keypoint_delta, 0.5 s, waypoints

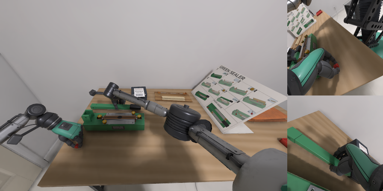R -165 454 481, 0 100 -1, -3 1 100, 25, tips 16 26 125, 21 66 125, 4 66 125, -12 66 121, -28 64 109. L -310 479 225, 0 99 -11, -100 0 -1, 5, tips 15 -34 124, 16 -62 125, 7 -45 62, -10 -42 56, -22 -41 51. Base. Head -12 29. Camera 496, 2 60 80, 100 -3 0

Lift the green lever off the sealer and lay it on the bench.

R498509504504498507504500477t499514497i500493498m500496499r500499500l500500500 L501495499494500501505500501t500504500i500495500m500500500r500500500l500500500 B500500500
